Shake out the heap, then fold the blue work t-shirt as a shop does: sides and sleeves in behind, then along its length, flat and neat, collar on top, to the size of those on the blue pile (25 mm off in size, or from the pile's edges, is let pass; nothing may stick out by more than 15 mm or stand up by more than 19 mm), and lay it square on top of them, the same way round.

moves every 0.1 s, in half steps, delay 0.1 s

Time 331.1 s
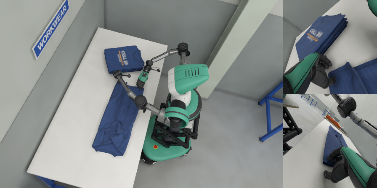C558 R557946544491597476465474410036t515521624i521572626m504573625r487573622l473575610e640888613 L504946557499599487491487401036t515479624i521428625m504428625r487427621l473425609e547892472

R497506499 L499516496t501500500
R497508499 L499518496
L499518496i501498501
Rm499499500 Lm500499501
hold
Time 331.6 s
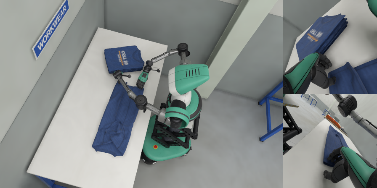C558 R557947544491597476465475410036t515522624i521572626m504573625r487573622l473575610e640888613 L504946557499599488491488401036t515479624i521429625m504429625r487427621l473425609e547891471

Rt499499501 Lm501498501
hold
Li501497502
R497506499m501500500 L501512496m500498501
R497504499t499501500i500498500m501498500r500498500 L501506496t500497500i500499501m500501501r500502500l500501500
R497504497t500504500i500497500r500494500l500494500 L500508494t500495500i500502500m499502500r500507500l500507500
R496504495t500510498i500494499m500497499r500494500l500493500 L500508494t500490498i500506498m500504499r500507500l500507500
